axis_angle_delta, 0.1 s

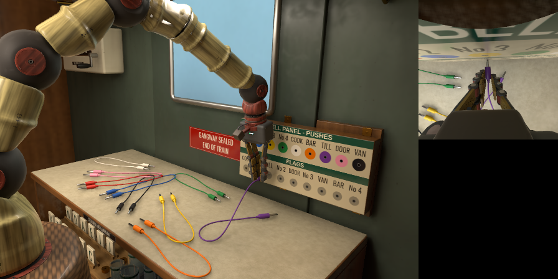R 726 84 122, 18 7 -98, 34 -94 0, 14. Base. Camera 156 -710 486, 43 87 -25, 90 -44 1

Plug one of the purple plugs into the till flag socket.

position: 1.4 0.5 0.2; rotation: 0.07 -0.87 -0.49 0.4; gripper: 0.0
base: 0.0 0.0 0.0
